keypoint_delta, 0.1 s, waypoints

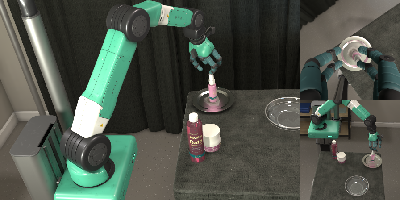R 107 848 1353, 22 95 23, 74 -1 -67, 37, tips 18 -26 147, 18 26 147, -18 23 145, -18 -26 147. Camera 1001, -9 58 81, 99 15 0

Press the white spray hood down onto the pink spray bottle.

R499498501481499518515501486t500488500i500512500m500528503r500488500
